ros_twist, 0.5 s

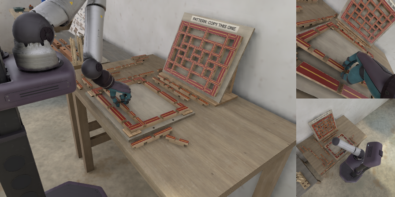R 347 -2 850, 5 3 -100, 100 -1 5, 10, tips 15 34 124, 24 58 125, 6 59 125, -10 40 64, -21 39 58. Base. Camera -53 -769 1377, 50 70 -50, 82 -57 3

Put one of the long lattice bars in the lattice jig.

twist: {linear: {x: -0.001, y: -0.001, z: 0.029}, angular: {x: -0.06, y: 0.01, z: 0.00}}
gripper: {position: 0.000}
thumb: {thumb_x: 0.000, thumb_y: 0.002, thumb_z: -0.001}
index: {index_x: -0.002, index_y: -0.001, index_z: 0.000}
middle: {middle_x: 0.001, middle_y: -0.003, middle_z: 0.000}
ring: {ring_x: 0.000, ring_y: 0.001, ring_z: -0.009}
little: {little_x: 0.001, little_y: 0.000, little_z: -0.004}
cmd_vel: {linear: {x: 0.000, y: 0.000}, angular: {z: 0.000}}
